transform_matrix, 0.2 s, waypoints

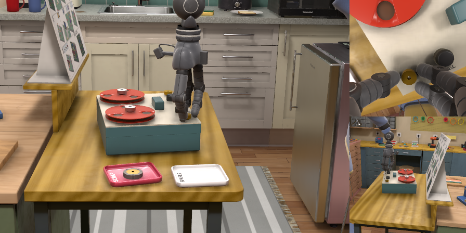R 584 61 105, 0 0 -100, -16 -99 0, 23, tips 0 -23 176, 15 22 178, -15 22 178. Base. Camera 355 1443 512, 18 -94 -29, -98 -19 2
matrix: 0.988 -0.157 -0.002 0.584 -0.157 -0.988 -0.004 0.061 -0.002 0.004 -1.000 0.105; gripper: 0.023; thumb: 0.000 -0.023 0.176; index: 0.015 0.022 0.178; middle: -0.015 0.022 0.178
base: 0.000 0.000 0.000

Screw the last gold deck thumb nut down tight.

matrix: 0.956 0.292 -0.001 0.582 0.292 -0.956 -0.004 0.061 -0.002 0.003 -1.000 0.105
